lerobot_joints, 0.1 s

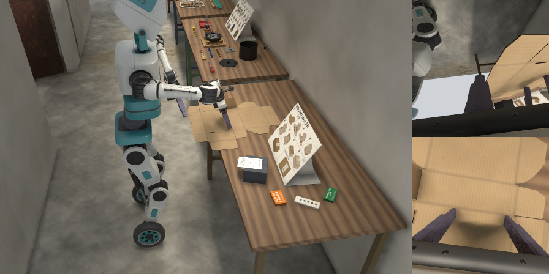R joints 87 17 -109 92 -112 67 -97, 514 -45 838, 30 0 -95, 0 -100 0, 112. L joints 56 68 -107 136 -150 22 10, 277 73 834, 22 -70 -68, 97 22 8, 0. Torso joints 387. Base. Camera 86 -1776 2039, 14 79 -60, 98 -18 -1
{"right_j1.pos": 86.6, "right_j2.pos": 17.1, "right_j3.pos": -109.0, "right_j4.pos": 91.9, "right_j5.pos": -112.4, "right_j6.pos": 67.0, "right_j7.pos": -97.1, "right_grip.pos": 88, "left_j1.pos": 56.0, "left_j2.pos": 67.9, "left_j3.pos": -107.1, "left_j4.pos": 136.0, "left_j5.pos": -149.8, "left_j6.pos": 22.0, "left_j7.pos": 10.2, "left_grip.pos": 0, "t1.pos": 387.3, "forward.pos": 0.0, "left.pos": 0.0, "turn_left.pos": 0.0}

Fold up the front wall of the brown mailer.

{"right_j1.pos": 85.7, "right_j2.pos": 16.8, "right_j3.pos": -109.5, "right_j4.pos": 91.1, "right_j5.pos": -112.8, "right_j6.pos": 66.3, "right_j7.pos": -97.2, "right_grip.pos": 88, "left_j1.pos": 47.8, "left_j2.pos": 67.0, "left_j3.pos": -101.6, "left_j4.pos": 135.5, "left_j5.pos": -158.5, "left_j6.pos": 23.1, "left_j7.pos": 15.3, "left_grip.pos": 0, "t1.pos": 386.2, "forward.pos": 0.0, "left.pos": 0.0, "turn_left.pos": 0.0}
